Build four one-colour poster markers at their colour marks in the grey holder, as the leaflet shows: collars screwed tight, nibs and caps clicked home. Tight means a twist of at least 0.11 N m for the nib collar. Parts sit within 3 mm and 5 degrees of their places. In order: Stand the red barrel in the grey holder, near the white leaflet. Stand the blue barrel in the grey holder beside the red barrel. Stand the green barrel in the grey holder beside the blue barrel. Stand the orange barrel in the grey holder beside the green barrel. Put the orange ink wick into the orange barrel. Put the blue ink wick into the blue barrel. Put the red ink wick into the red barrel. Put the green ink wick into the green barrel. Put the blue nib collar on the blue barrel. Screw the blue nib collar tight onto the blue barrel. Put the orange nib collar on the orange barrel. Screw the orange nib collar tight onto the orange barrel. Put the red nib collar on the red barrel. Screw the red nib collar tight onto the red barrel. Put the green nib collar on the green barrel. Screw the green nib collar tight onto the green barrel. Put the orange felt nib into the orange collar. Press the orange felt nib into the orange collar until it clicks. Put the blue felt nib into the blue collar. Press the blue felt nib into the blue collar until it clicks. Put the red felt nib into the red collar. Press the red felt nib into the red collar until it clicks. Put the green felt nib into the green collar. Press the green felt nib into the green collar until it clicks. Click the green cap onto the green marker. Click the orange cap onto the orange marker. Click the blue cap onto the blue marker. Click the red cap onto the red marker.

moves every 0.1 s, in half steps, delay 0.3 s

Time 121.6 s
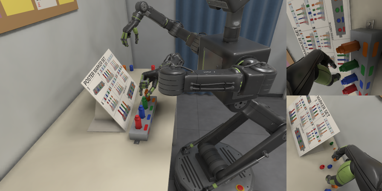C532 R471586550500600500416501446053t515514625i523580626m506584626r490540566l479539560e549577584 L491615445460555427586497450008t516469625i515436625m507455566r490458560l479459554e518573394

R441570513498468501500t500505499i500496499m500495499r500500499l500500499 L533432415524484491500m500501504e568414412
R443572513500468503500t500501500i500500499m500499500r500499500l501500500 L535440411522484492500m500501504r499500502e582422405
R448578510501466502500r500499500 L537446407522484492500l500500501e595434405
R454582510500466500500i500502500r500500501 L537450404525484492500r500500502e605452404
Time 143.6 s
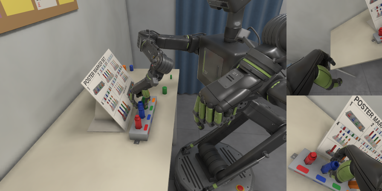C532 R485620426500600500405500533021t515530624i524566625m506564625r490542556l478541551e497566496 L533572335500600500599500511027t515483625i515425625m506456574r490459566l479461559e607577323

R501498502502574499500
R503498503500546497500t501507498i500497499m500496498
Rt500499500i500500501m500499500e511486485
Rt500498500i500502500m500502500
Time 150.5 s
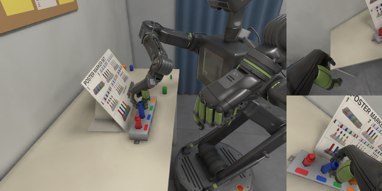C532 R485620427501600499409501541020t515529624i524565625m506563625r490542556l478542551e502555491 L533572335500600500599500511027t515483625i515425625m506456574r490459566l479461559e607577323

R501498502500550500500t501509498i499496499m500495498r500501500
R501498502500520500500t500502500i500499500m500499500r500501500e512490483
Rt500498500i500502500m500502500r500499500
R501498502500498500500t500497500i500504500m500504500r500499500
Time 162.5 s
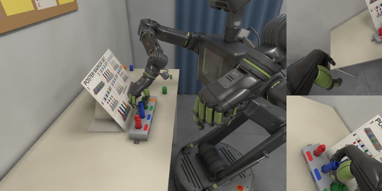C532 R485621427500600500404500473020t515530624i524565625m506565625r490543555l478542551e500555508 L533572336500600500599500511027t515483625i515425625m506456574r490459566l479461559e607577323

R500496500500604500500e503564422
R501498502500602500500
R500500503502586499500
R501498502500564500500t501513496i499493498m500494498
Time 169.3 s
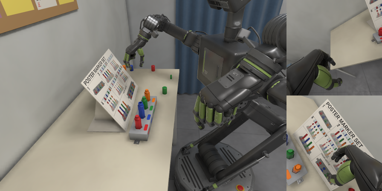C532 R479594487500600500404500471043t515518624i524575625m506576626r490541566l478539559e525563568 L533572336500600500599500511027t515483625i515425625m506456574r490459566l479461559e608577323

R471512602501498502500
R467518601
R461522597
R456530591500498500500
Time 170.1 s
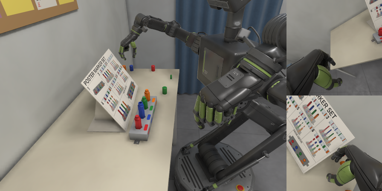C532 R468599529500600501405500468043t515518624i524575625m506576626r490541566l478539560e544577582 L534572336500600500599500511027t515483625i515425625m506456574r490459566l479461559e607577323

R423552551e467492483
R417554541
R413550531
R409552516
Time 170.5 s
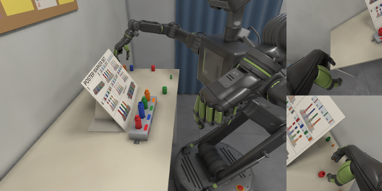C532 R452611548501600500406501467043t515518624i524575625m506576626r490541566l478539560e541578581 L534572336500600500599500511027t515483625i515425625m506456574r490459566l479461559e607577323

R407552507
R411546499
R422536494
R451520491498500501500
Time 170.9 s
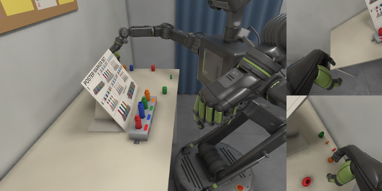C532 R436621554500600501405501467043t515518624i524575625m506576626r490541566l478539560e531577576 L533572336500600500599500511027t515483625i515425625m506456574r490459566l479461559e607577323

R484506493
hold
hold
hold
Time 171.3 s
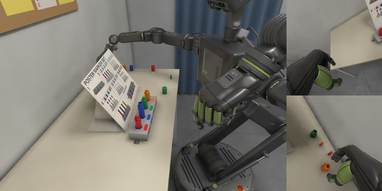C532 R420630555500600501405501467043t515518624i524575625m506576626r490541566l478539560e517580564 L533572336500600500599500511027t515483625i515425625m506456574r490459566l479461559e607577323

hold
hold
R500496497
hold
hold
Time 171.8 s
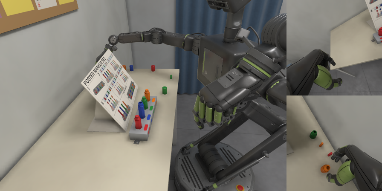C532 R420630555500600501405500467043t515518624i524575625m506576626r490541566l478539560e516580563 L533572336500600500599500511027t515483625i515425625m506456574r490459566l479461559e607577323

hold
R503516500t500505500i500496500m500494500
R504536499
R503546500t500505500i500496500m500494500
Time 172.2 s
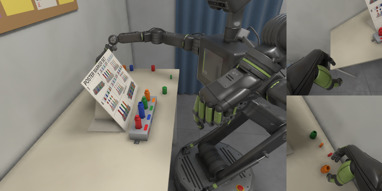C532 R420630554500600501405500468043t515518624i524575625m506576626r490541566l478539560e516580563 L533572336500600500599500511027t515483625i515425625m506456574r490459566l479461559e607577323

R500544500t500504500i500496500m500494500e500510500
R500536500t500504500i500496500m500494500
R502526499t500504500i500496500m500494500
R503514500t500505500i500496500m500494500
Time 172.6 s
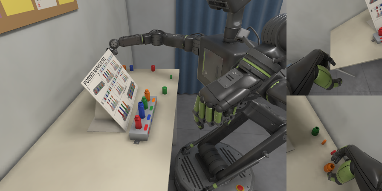C532 R420639554500600501405500468032t515523624i524571625m506569626r490541566l478539560e516583563 L533572336500600500599500511027t515483625i515425625m506456574r490459566l479461559e607577323

Rt500505500i500496500m500494500
Rt500499500i500496500m500500499
Ri500496500m500500499
Rt500505499i500499500m500496499
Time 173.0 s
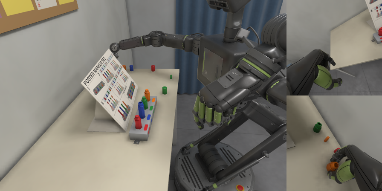C532 R420642554500600501405500467024t515526625i524566625m506563626r490541566l478539560e516584563 L533572336500600500599500511027t515483625i515425625m506456574r490459566l479461559e607577323

R500496500t501513497i499498499m500493498r500500498l501500499
R500480500r500500497l501500497
R507462499t501513497i499496499m499493497
R541454499501498502500t501513497m499492497r500500497l501500497
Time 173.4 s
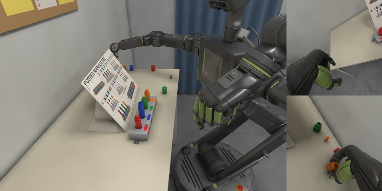C532 R420642554500600501405500467023t515525625i524564625m506562626r490541566l478539560e516584563 L533572336500600500599500511027t515483625i515425625m506456574r490459566l479461559e607577323

R580456496503496500500r500500497l501500497
R600458492500484500500t500513497i500495499
R603458487500470500500t500515496i499494498m500491496r500500497l500500498
R602460482500462500500t500516496i499493498m500490496l500500498
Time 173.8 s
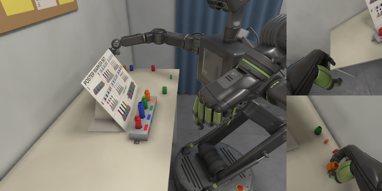C532 R426635554499600502406500467021t516528624i523565625m506562626r490540562l479539556e520582567 L533572336500600500599500511027t515483625i515425625m506456574r490459566l479461559e607577323

R600460476499460498500t500517496r500501497
R599460469500460497500t500517495l500501498
R599460462500460497500
R595464455499460498500r499501498
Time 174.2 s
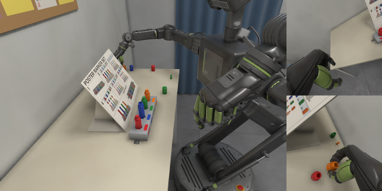C532 R448627550498600502415499447021t515528625i523564625m506562626r491540559l479539553e538581580 L533572336500600500599500511027t515483625i515425625m506456574r490459566l479461559e607577323

R592466444499460498500
R584468435499462498500r499501499l500501499
R575472427500462497500
R567476415500460497500
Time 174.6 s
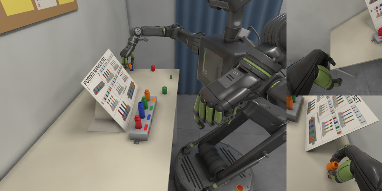C532 R468619540498600501434500425020t515528625i523564625m506562626r490542557l479540552e550582585 L533572336500600500599500511027t515483625i515425625m506456574r490459566l479461559e607577323

R558480407499460498500
R550484401499460498500t500514496i499494498m500491496r500501499l500501500
R540488399499460498500t500516496m500490496e444480477
R529492395499460498500t500514496m500491496e432472468
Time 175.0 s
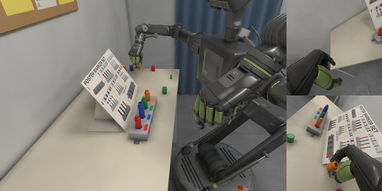C532 R484613523498600501458500409020t515528624i523564625m506562626r490542556l478541551e553581585 L534572336500600500599500511027t515483625i515425625m506456574r490459566l479461559e607577323

R521494394499462498500t500513497i500496499
R517496392499462498500t500512497m499492497
R511498392499462498500
R504502392499462498500t500514497i499495499m499491497
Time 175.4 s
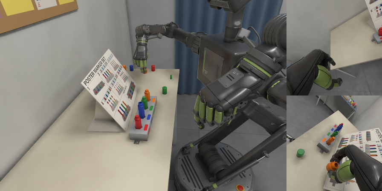C532 R491611500499600500487500401021t515527625i523564625m507562626r490543556l478542551e541577581 L534572336500600500599500511027t515483625i515425625m506456574r490459566l479461559e608577323

R502502394499464498500t500516496m500490496
R499502405499468498500t500517495i499494498e429484418
R497502422497472500500
R498502454498484501500
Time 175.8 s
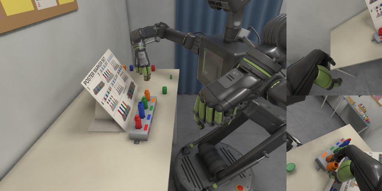C532 R493611476500600500516500401021t515527625i524564625m506562626r490543556l478542551e521573567 L533572336500600500599500511027t515483625i515425625m506456574r490459566l479461559e607577323

R500500487m499489495
R500498503498500501500
R501498504
hold
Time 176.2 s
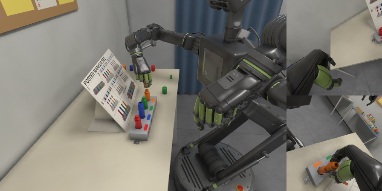C532 R492612461500600500532500405020t515528625i524564625m507562626r490543556l478542551e508571552 L533572335500600500599500511027t515483625i515425625m506456574r490459566l479461559e607577323

hold
R500498503
R499498506
hold
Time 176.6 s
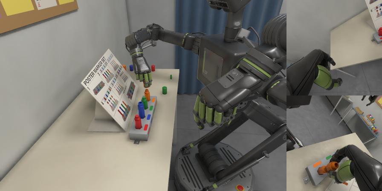C532 R492611462500600500532500405020t515528625i524564625m506562626r490543556l478542551e508571552 L533572336500600500599500511027t515483625i515425625m506456574r490459566l479461559e607577323

hold
hold
R500510500
R502520499
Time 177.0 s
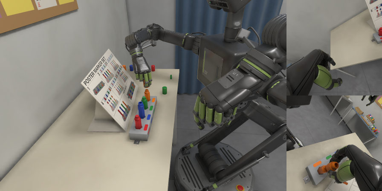C532 R492611462500600499532500405020t515528625i524564625m506562626r490543556l478542551e509571553 L533572336500600500599500511027t515483625i515425625m506456574r490459566l479461559e607577323

R502520499503500500500
R501516502
R501514502500500500500
R500516503
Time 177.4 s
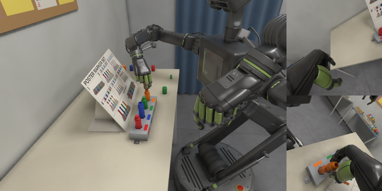C532 R492614462500600500532500405020t515528625i524564625m506562626r490543556l478542551e508572552 L533572336500600500599500511027t515483625i515425625m506456574r490459566l479461559e607577323

R500516503
R500516503
R501510502
hold
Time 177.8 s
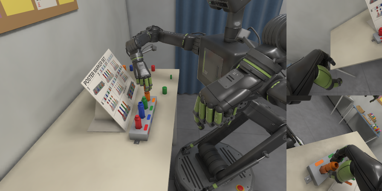C532 R492619462500600501532501405020t515528625i524564625m506562626r490543556l478542551e508574552 L533572336500600500599500511027t515483625i515425625m506456574r490459566l479461559e607577323

hold
hold
R500502503499522498500
R500502503497548500500e521480525
R501502504498566501500
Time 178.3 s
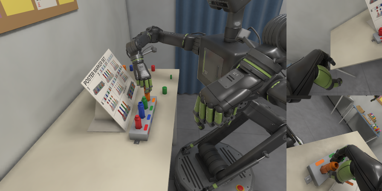C532 R492620461499600500532501405020t515527625i524563625m506561625r490543556l478542551e508574552 L533572336500600500599500511027t515483625i515425625m506456574r490459566l479461559e607577323

R501502504500574500500e526464525
R501502504499578498500
R500502503499578498500
R500502503500578500500
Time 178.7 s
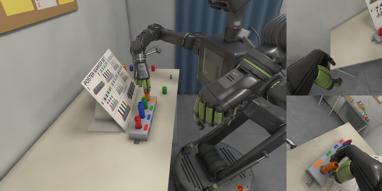C532 R492620462499600500502500400020t515527625i524563625m506561625r490543556l478542551e512571557 L533572336500600500599500511027t515483625i515425625m506456574r490459566l479461559e607577323

R501502504500578500500e495460475
R501502504500582500500
R501502502500584500500
R501502502500592500500e467462423
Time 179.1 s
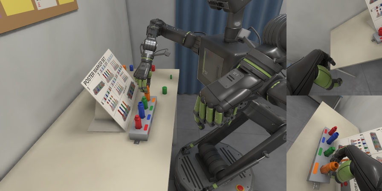C532 R492619462500600500448500415020t514527624i524563625m506561625r490543556l478542551e514564558 L534572336500600500599500511027t515483625i515425625m506456574r490459566l479461559e607577323

R501504504502604499500
R500502503503610500500
R501502502501610502500e472470380
R501502502501610502500e485470388
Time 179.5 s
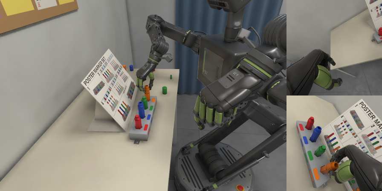C532 R492620462501600500407501463020t514527624i524563625m506562625r490543556l478542551e510556547 L533572336500600500599500511027t515483625i515425625m506456574r490459566l479461559e607577323

R503502503502610499500e501460395
R503502503502610499500e521442397
R501502502501610502500e522454411
R503500500501594502500t502517496m500489495
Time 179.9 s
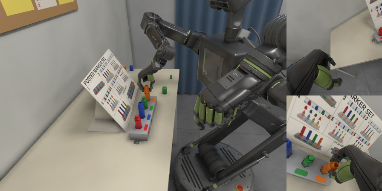C532 R492620462501600500410501543020t514527624i524563625m506562625r490543556l478542551e504549523 L533572335500600500599500511027t515483625i515425625m506456574r490459566l479461559e607577323

R501500502500572500500t502515496m500490496
R500500503499542498500t501507498i499498499m500495498
R500500503500514500500t499500500i500501500m499500500
R501500502500500500500t499498500i500503500m499503500
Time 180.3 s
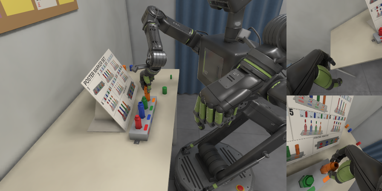C532 R493619462500600500466500594020t515527624i524563625m506562625r490543556l478542551e506541506 L534572335500600500599500511027t515483625i515425625m506456574r490459566l479461559e607577323

Rt499496500i500505500m500505500
R500500500500484500500t500495500i500506501m500509500r500499502l500499501
R500500500500462500500t500498500m501507500r500498506l501498505
R500500500500434500500i500502501r500499505l500499503e508486519
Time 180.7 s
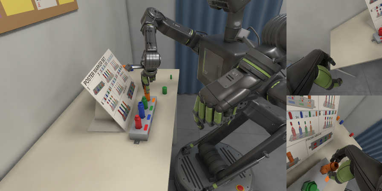C532 R493620462500600499483501598023t515525625i524565625m506563626r490543556l478542551e506542505 L533572336500600500599500511027t515483625i515425625m506456574r490459566l479461559e607577323

R501500502500410500500m500501500r500499503l501498505
R501498504500398500500r500498504l501499504
R501498504500394500500m500499500l501499504e508494575
R501498504500394500500
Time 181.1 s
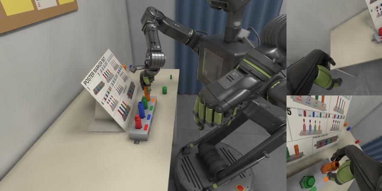C532 R492620461501600500455501589034t514522625i524571626m506571626r490541560l478540554e507541507 L533572335500600500599500511027t515483625i515425625m506456574r490459566l479461559e607577323

R503500503500394500500r500500502l500500502
R501500502500394500500l500500501e517528611
R500500503499394498500r500501501
R500498503499402498500r500501501e528538602
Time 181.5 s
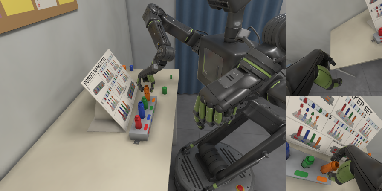C532 R493620462501600501405501530033t515523625i524570626m506570625r490539564l479539559e508540523 L533572336500600500599500511027t515483625i515425625m506456574r490459566l479461559e607577323

R498498504499412498500e530526577
R500498503499418498500e527520558
R500500503499426498500
R497498503497430500500
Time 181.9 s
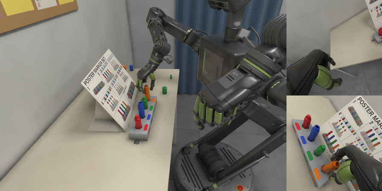C532 R493620462501600501411501454033t515523625i524570626m506570625r490540565l478539560e513547546 L533572336500600500599500511027t515483625i515425625m506456574r490459566l479461559e607577323

R496498501497434500500e495546525
R497498503497432500500
R498500504500430500500
R498498501500430500500
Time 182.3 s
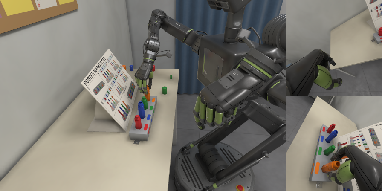C532 R493620462500600501451501413033t515523625i524570626m506570625r490540566l478539560e517553556 L534572335500600500599500511027t515483625i515425625m506456574r490459566l479461559e607577323

R500498500500420500500
R498500501500410500500
R498500501500400500500e456528441
R498500501500394500500
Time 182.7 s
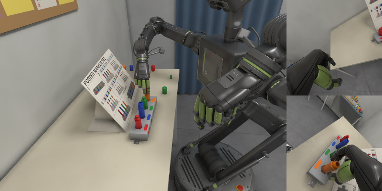C532 R492620462500600500500500400033t515523625i524570626m506570625r490540566l478539560e513563556 L533572336500600500599500511027t515483625i515425625m506456574r490459566l479461559e607577323

R500498500500392500500e457512414
R500500500500392500500
R500498500500392500500e470504408
R498498501501392502500t500503500i500497500m500498500
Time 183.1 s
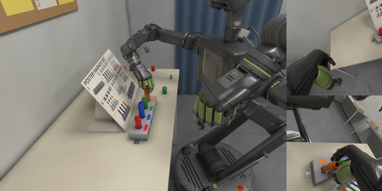C532 R492620462500600500567500426033t515523625i524570626m506570625r490540566l478539560e504570545 L533572336500600500599500511027t515483625i515425625m506456574r490459566l479461559e607577323

R500498503501408502500t500506500i500493500m500495500e486494423
R501500502501428502500t500506500m500495500e495486447
R500500503503456503500t500506500i500493500m500494500
R500498503503482503500t500501500i500498500m500494500
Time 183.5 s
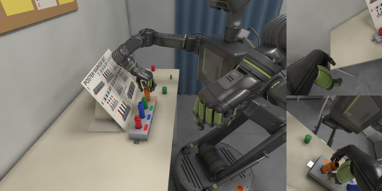C532 R492620462501600498600499497032t515523625i524570626m506570625r490540566l478539560e497571525 L533572335500600500599500511027t515483625i515425625m506456574r490459566l479461559e607577323

Rt500503499i499497499m500499499
Rt501509497i499494498m500497498r500500499l500500499
Rt501516495i499492497m500495497r500500497l501500497
R501500502498514501500t502518495i499491497m500493497e502494509
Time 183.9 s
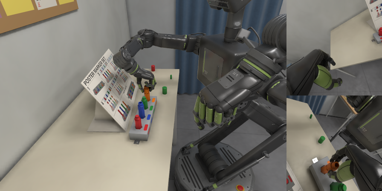C532 R492620462501600499595500533023t515527625i524564626m506564626r490540566l478539560e496570518 L533572335500600500599500511027t515483625i515425625m506456574r490459566l479461559e607577323

R501498502498536501500i498491497r500500497
R501498504500564500500r500500497l501500498
R501500504499590498500l501500498e512500568
R501500504499602498500r500500497l500500498
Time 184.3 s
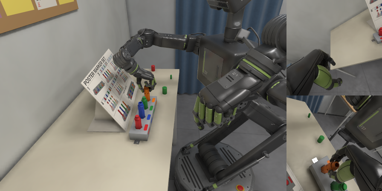C532 R492620461500600499597500525021t515529624i524564626m507564625r490540563l479539557e496569518 L533572335500600500599500511027t515483625i515425625m506456574r490459566l479461559e607577323

R501500504500606500500r500500497l500500498e529494591
R503498503500610500500
R503500503498608501500r500501497l500501498e544484591
R503500503498606501500
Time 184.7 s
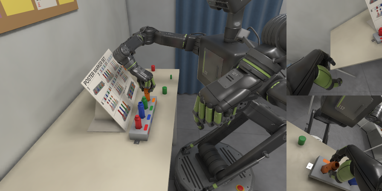C532 R492620462500600500591500459020t514529624i524564626m507564625r490540560l479539555e499569532 L533572336500600500599500511027t515483625i515425625m506456574r490459566l479461559e607577323

R503500503498602501500e547468562
R503500503497594500500r500501499l500501499e546452545
R503500503497580500500
R503500503500570500500e530444508
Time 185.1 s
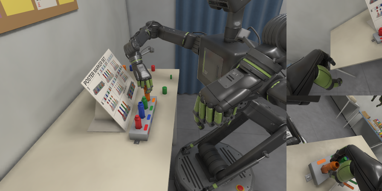C532 R492620462500600501533501406020t514529624i524564626m507564625r490541557l479540552e508566550 L533572336500600500599500511027t515483625i515425625m506456574r490459566l479461559e607577323

R503500503500566500500r499501499l500501499
R503500503501564502500
R503502503501564502500e506468485
R503502503500564500500e491500489
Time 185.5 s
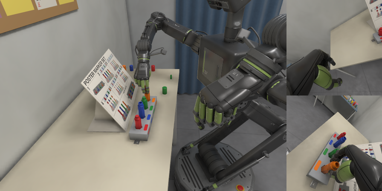C532 R492620462500600500475500403020t514529624i524564626m507565625r490541557l478541552e516555556 L533572336500600500599500511027t515483625i515425625m506456574r490459566l479461559e607577323

R500500503500568500500
R500500503501576502500
R501500502501584502500
R500502500501594502500
